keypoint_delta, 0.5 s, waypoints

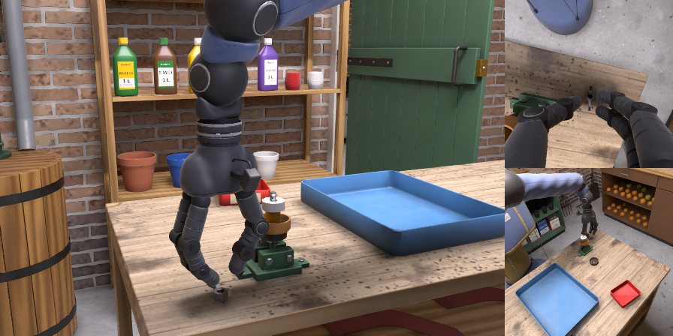R -44 300 648, 0 100 0, -86 0 -51, 24, tips 0 -24 177, 15 23 178, -15 23 178. Camera 352, 0 24 97, 100 0 0

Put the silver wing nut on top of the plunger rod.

R500530500505500502497500498t500500500i500500500m500500500
